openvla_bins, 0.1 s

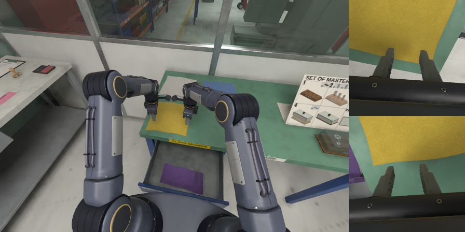R 81 22 857, 0 64 77, 27 -74 62, 42. L -118 -2 879, 0 64 77, -4 77 -64, 42. Base. Head 10 50. Camera 1586, 0 -64 -77

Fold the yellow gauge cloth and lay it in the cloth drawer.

125 123 138 127 124 123 96 127 122 137 129 133 134 97 128 128 128 128 128
